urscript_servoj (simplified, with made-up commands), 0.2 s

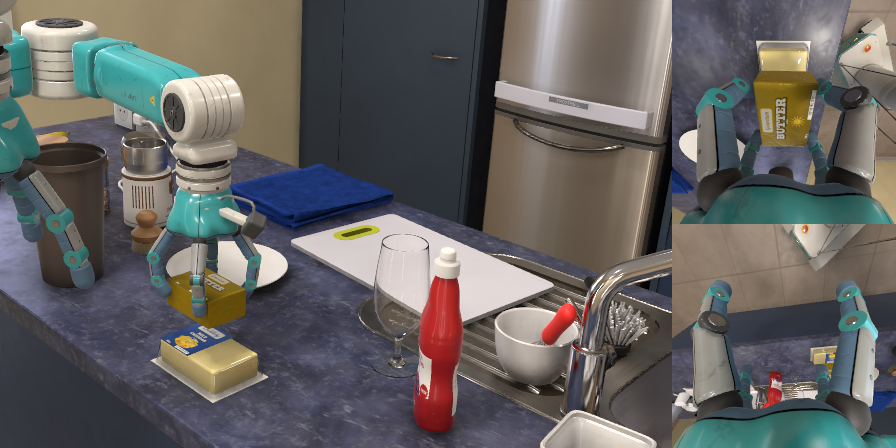R joints 110 28 -71 83 109 -97 -10, 419 7 278, 0 0 -100, 0 100 0, 126, tips 0 -73 123, 72 0 123, 0 72 123, -72 0 123. L joints 71 68 -64 96 -90 89 -40, 488 341 107, 0 0 -100, 13 -99 0, 77, tips 0 47 123, 42 0 123, 0 -44 123, -45 0 123. Torso joints 407. Camera 735 -531 543, -10 93 -36, 99 13 4
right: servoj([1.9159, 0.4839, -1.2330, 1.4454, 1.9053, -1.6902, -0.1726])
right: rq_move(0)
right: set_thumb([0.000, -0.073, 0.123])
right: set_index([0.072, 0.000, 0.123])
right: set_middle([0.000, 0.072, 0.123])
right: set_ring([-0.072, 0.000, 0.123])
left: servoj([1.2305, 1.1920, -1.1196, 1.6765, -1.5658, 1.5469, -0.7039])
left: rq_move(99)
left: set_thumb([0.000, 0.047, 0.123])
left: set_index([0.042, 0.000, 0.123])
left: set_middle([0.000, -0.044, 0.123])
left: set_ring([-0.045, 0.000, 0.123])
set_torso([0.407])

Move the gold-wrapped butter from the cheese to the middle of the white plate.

right: servoj([1.9167, 0.4840, -1.2326, 1.4458, 1.9055, -1.6909, -0.1720])
left: servoj([1.2277, 1.1991, -1.1173, 1.6748, -1.5632, 1.5466, -0.7128])
left: rq_move(129)
left: set_thumb([0.000, 0.037, 0.122])
left: set_index([0.027, 0.000, 0.121])
left: set_middle([0.000, -0.028, 0.121])
left: set_ring([-0.028, 0.000, 0.121])
